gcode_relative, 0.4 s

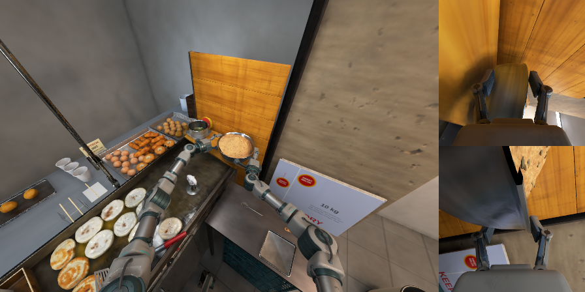R 780 54 962, 99 12 -9, 12 -24 96, 67. L 820 280 970, 80 -59 -10, 19 10 98, 67. Base. Camera 128 31 1592, 69 26 -67, 35 -94 0

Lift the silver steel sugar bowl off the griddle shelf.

T1 G91 G1 X-6.4 Y3.0 Z22.6 A0.0 B0.0 C0.0 S58.0
T2 G91 G1 X-6.3 Y2.7 Z22.8 A0.0 B0.0 C0.0 S57.5
